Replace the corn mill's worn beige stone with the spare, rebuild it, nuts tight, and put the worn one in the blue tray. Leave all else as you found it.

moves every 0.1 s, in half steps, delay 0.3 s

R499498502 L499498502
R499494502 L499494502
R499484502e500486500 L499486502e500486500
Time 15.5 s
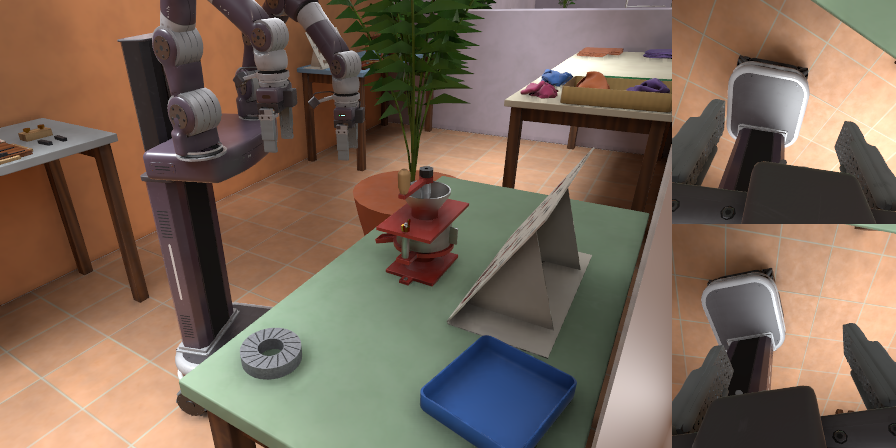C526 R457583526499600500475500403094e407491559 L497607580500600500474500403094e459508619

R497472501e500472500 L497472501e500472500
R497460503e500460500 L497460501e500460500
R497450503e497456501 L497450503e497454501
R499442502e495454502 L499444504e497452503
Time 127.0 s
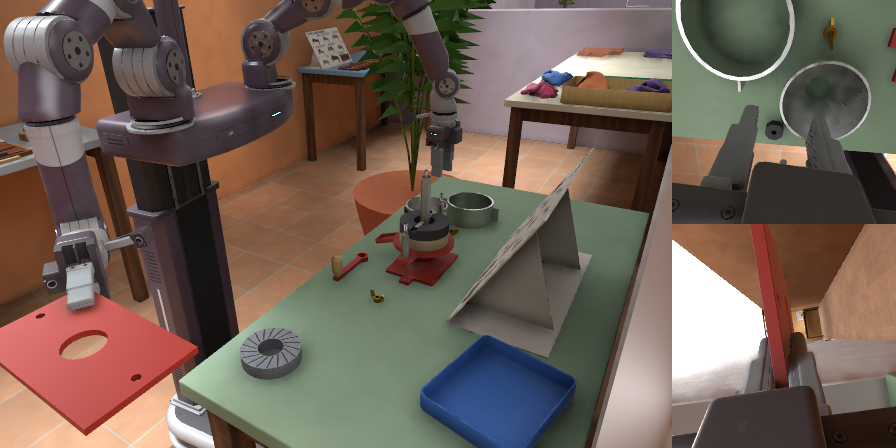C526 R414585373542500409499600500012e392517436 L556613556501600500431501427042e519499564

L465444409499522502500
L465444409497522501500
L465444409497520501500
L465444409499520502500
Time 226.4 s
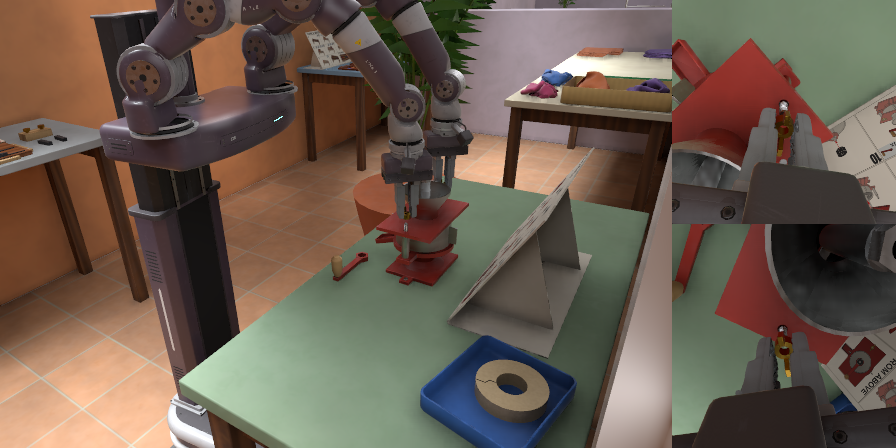C526 R524612487502600501600498510015e476504488 L552612526499600499600501509016e511502545

hold
R498504499 L498502499
R496512501499500504500 L498512499499498497500
R496518501498500506500 L498518499499498496500
R498518499 L498518499
R500514500 L498510499
L498508499
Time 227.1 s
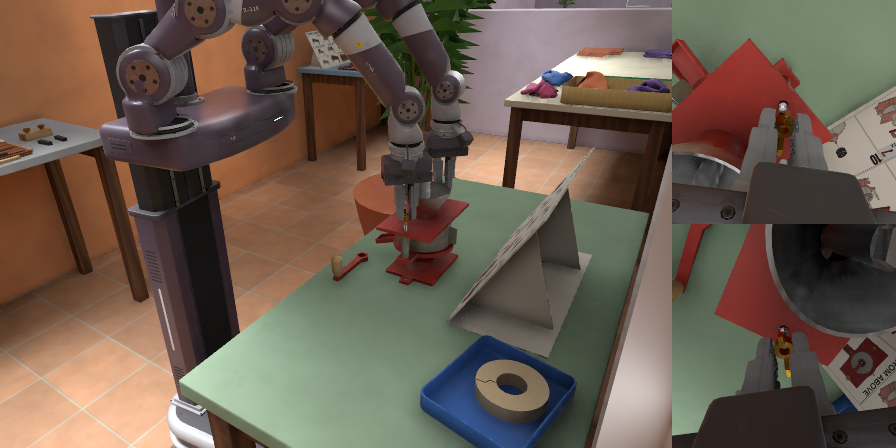C526 R524615487499600500600501510015e477506488 L552615526500600498599500510016e511503545

hold
hold
L496500499
L496494501
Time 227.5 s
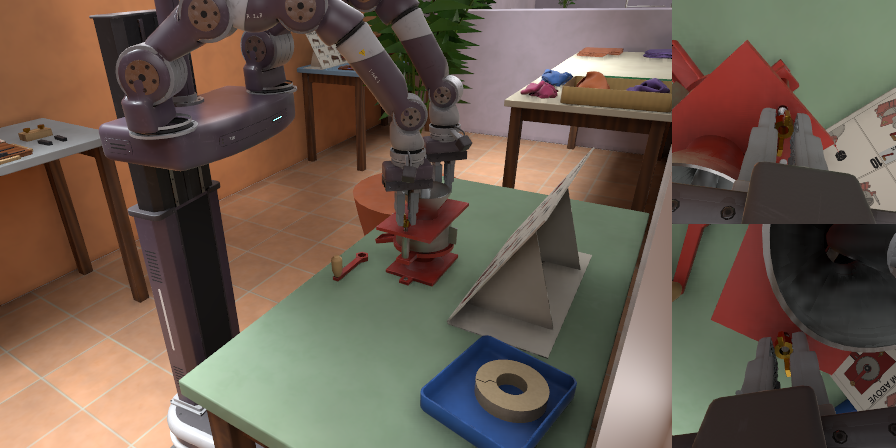C526 R524617487499600500600501510015e478508488 L552615526501600499599499510016e511504544

L496500501
L497506501
L497508501
hold
hold
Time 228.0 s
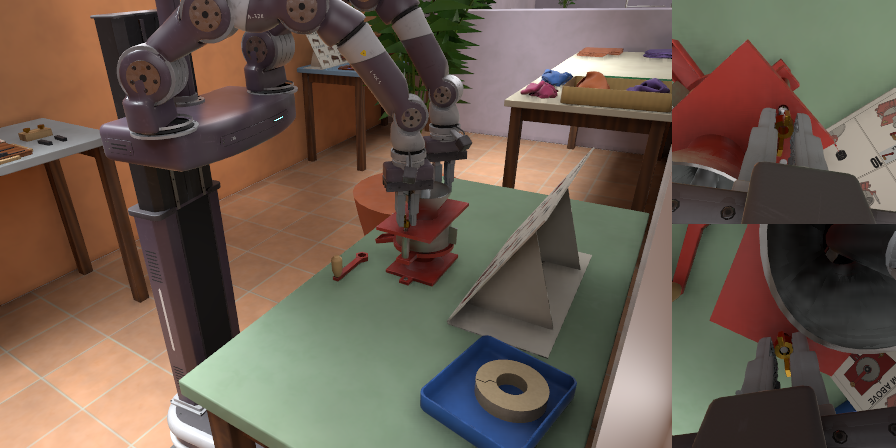C526 R524617487499600500600501510015e478508488 L552615526501600498599499510016e511504544

L496500501
L496494501
L496500501
L498506499
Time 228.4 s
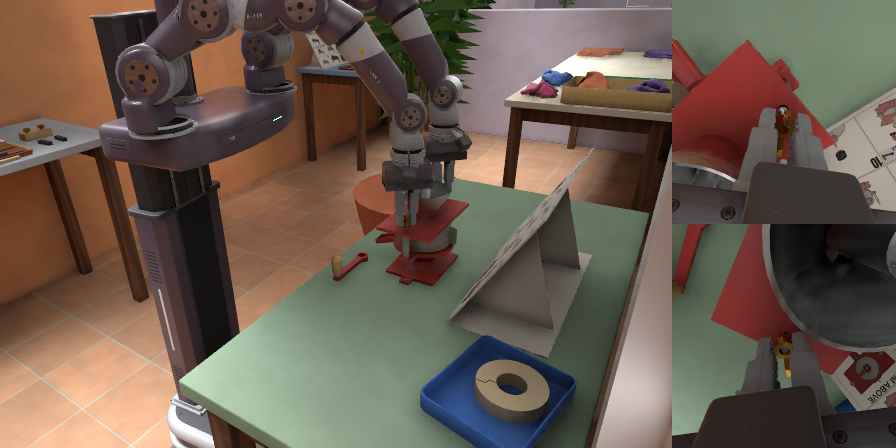C526 R524617487499600500600501510015e478508488 L552615526501600498599499510016e511504544

L498508499
hold
hold
L497500501
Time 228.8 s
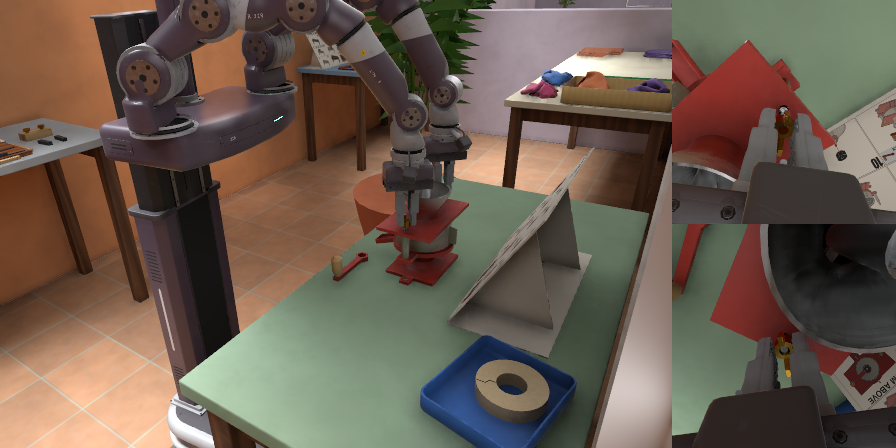C526 R524617487499600500600501510015e478508488 L551615526501600499599499510016e511504544

L497494503
L497498503
L497506501
L497508501
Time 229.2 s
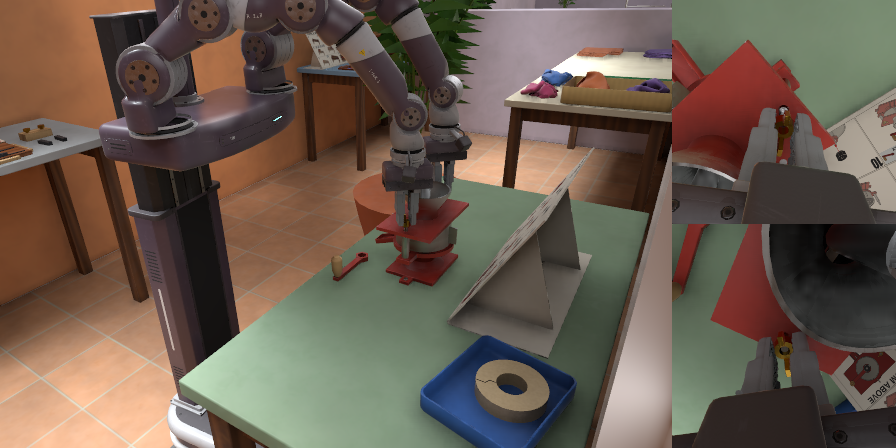C526 R524617487499600500600501510015e478508488 L551615526501600498599499510016e511503545

hold
L498498499
hold
hold
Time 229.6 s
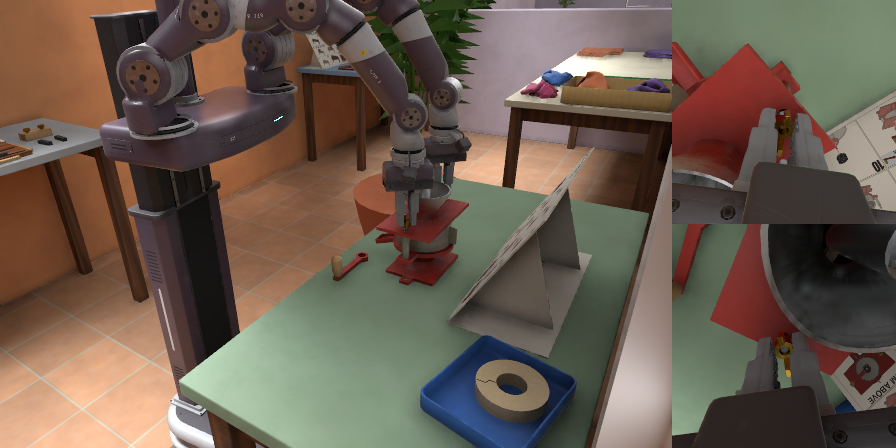C526 R524617487499600500600501510015e478508488 L551617526501600498599499510016e512504545

hold
hold
L496498501
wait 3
R498506499 L498506499
R498514499502508501500 L498514499500508500500
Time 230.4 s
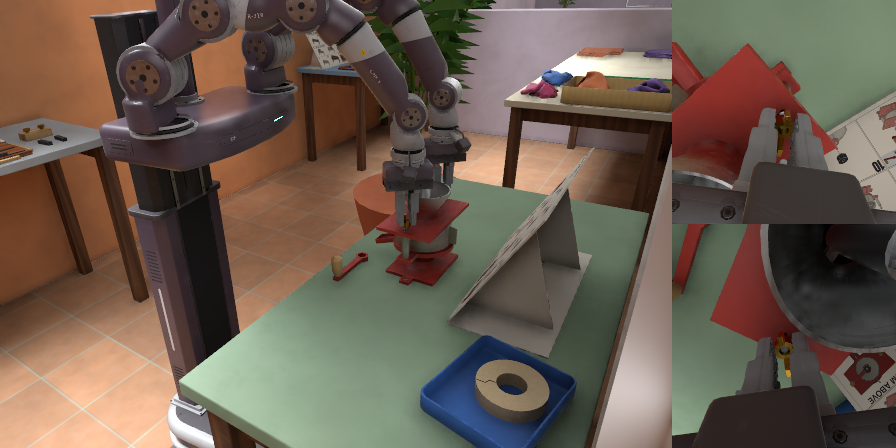C526 R524617487499600500600501510015e478508488 L551617526501600498599499510016e511504544

R498510499503548499500 L498510499500548500500
R497504501501594498500 L498502499500594500500
R497504501500616500500 L496500499500616500500
R497504501500618500500 L496500499500618500500
R499504502501618498500 L496500499500618500500
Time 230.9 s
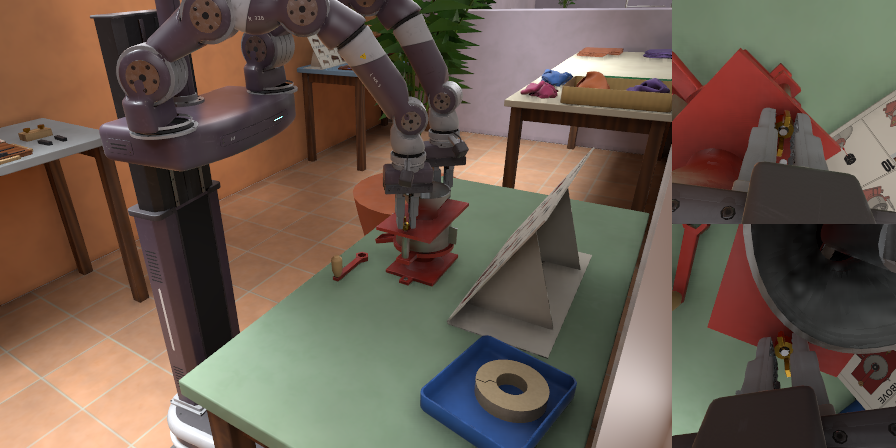C526 R524619487499600501599501485015e478509488 L551619526500600498599499485016e512506544

R499504502503622499500 L496500499500620500500
R500504500503620499500 L496500499500618500500
R500504500501620498500 L496500501500618500500
R500504500503622499500 L496500501500620500500
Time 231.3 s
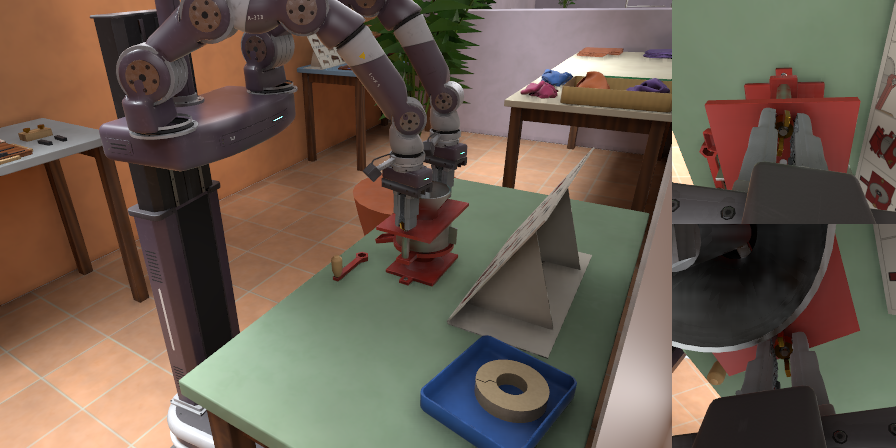C526 R524619487500600501551501414015e478509488 L551619526499600499551499414016e513507544

R500504500503622499500 L496500501500622500500
R500504500503620499500 L496500501500620500500
R500504500503622499500 L496500501500620500500
R499504497503620499500 L496500501500620500500
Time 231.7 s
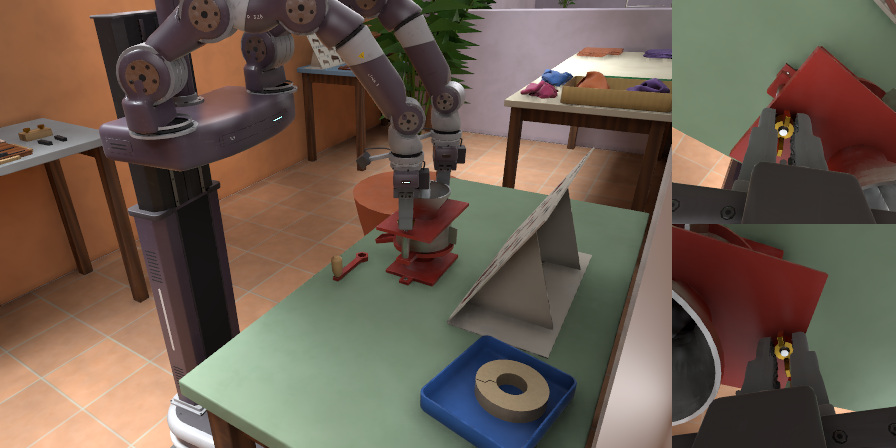C526 R524619487501600500455500411015e478509488 L551619526498600500455499411016e513507544

R499504497501614498500 L496500501500614500500
R499504497501580498500 L496500501500578500500
R499504497501540498514 L497500501500538500514
R499504497501516498500 L497500501500514500500
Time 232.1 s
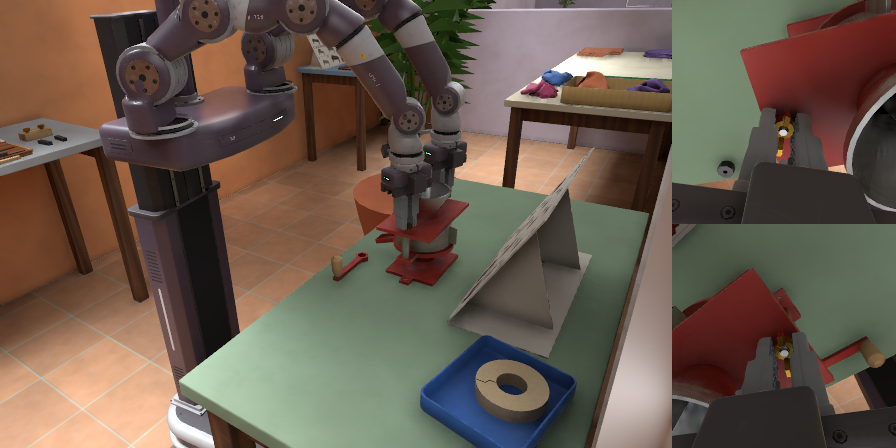C526 R524619487500600500405500468015e478509489 L551619526499600501405499468016e512507543

L497498501
hold
R496492501498492499500 L496492501500492500500
R497470501498450499500 L496470499500450500500
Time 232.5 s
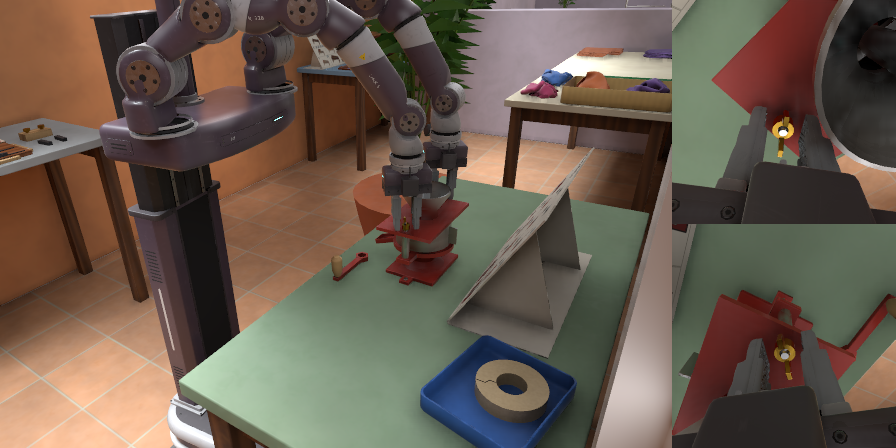C526 R524620487500600500400500495029e478509488 L551619526499600501400499495030e512507543

R497450501500406500500 L498450499500406500500
R496462501500384500500 L498460499500384500500
R496484499500380500500 L496484501500380500500
R498498499499378502500 L498498499500378500500
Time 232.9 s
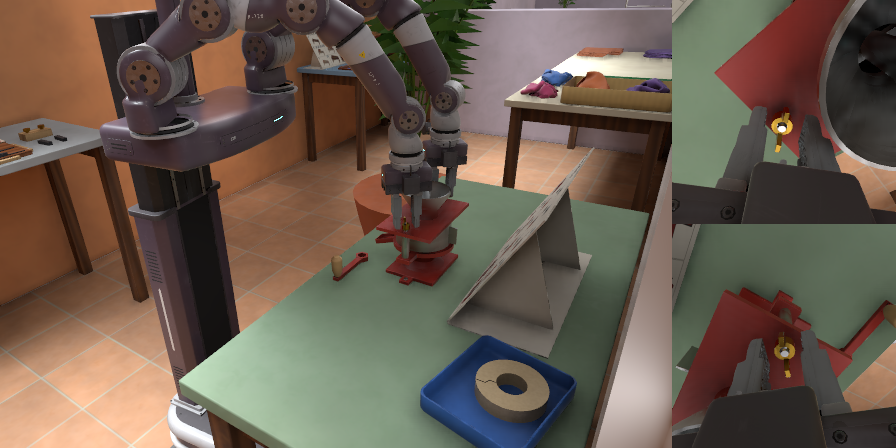C526 R524616487501600499404501471029e476505489 L551615526499600501404499470030e511503544

R500500500499380502500 L501500498500380500500
R497500501498378499500 L501500498500378500500
R496498501499380497500 L498498499500380500500
R496496501500380500500 L496496501500380500500
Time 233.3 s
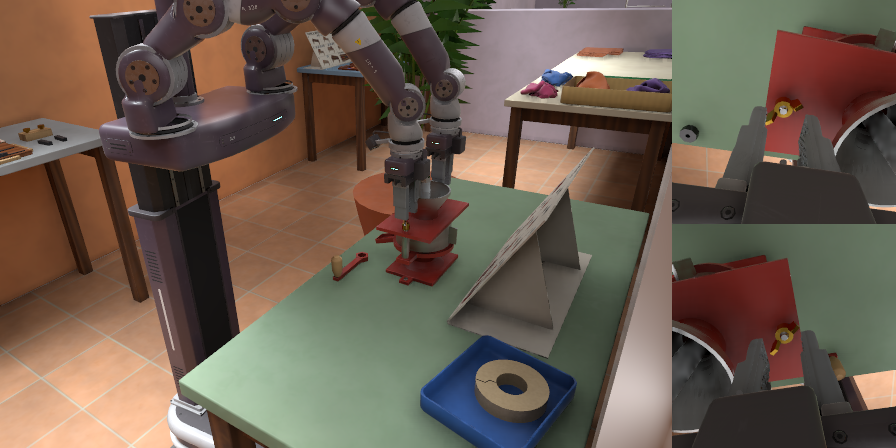C526 R524612487500600501473501404029e476504488 L551612526498600500474499404030e510502545

R496498499499380502500 L496498499498380499500
R498500499498380499500 L498498499498380499500
R498498499498386499500 L498498499500386500500
R498498499500430500500 L498498499500430500500
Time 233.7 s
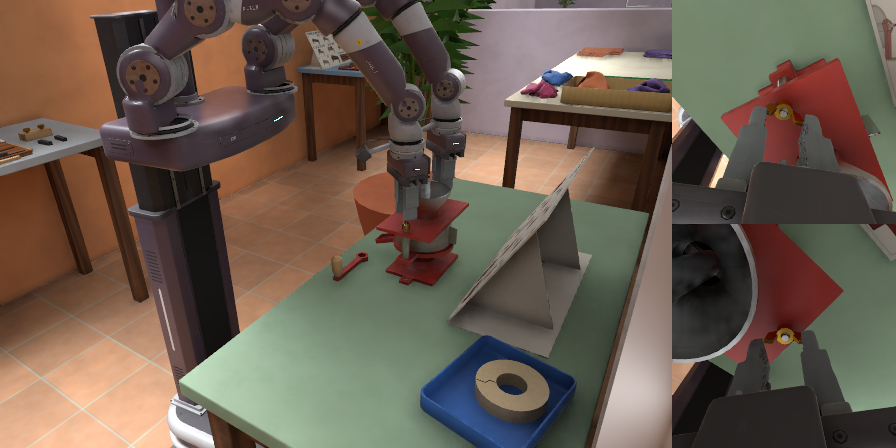C526 R524612487500600501549501413029e476504488 L551612526499600499549500413030e510501545

R498498499500474500500 L498498499500474500500
hold
hold
hold
